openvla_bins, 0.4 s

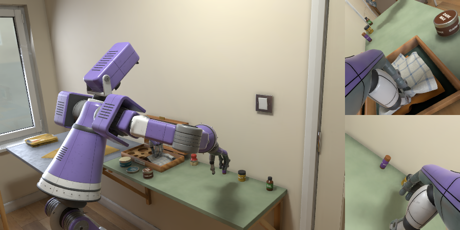R 218 262 1416, 6 97 25, 69 -22 68, 50, tips 15 14 125, 21 81 126, 4 78 125, -12 75 121. L -103 250 1826, 6 97 25, -71 -13 69, 0, tips 15 -34 125, 22 -49 125, 3 -47 126, -13 -47 122. Base. Camera 730, -6 -97 -24

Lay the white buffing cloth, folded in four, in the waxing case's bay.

128 128 128 128 128 128 255 128 112 126 129 143 126 130 146 127 130 106 89 128 128 128 128 128 128 0 128 128 128 128 128 128 128 128 128 128 128 128 128 128 128
